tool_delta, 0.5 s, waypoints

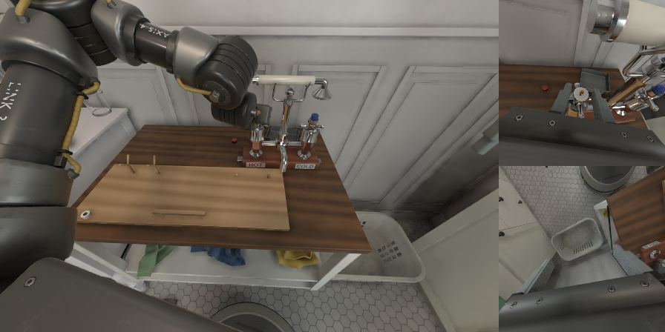R 462 186 225, 0 100 0, -96 0 28, 110. L 24 271 504, 26 53 81, 95 -1 -30, 38. Base. Head 16 44. Camera 458, 0 70 72, 100 0 0

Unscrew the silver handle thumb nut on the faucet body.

R499500500 L499500502455498528500 B500500500
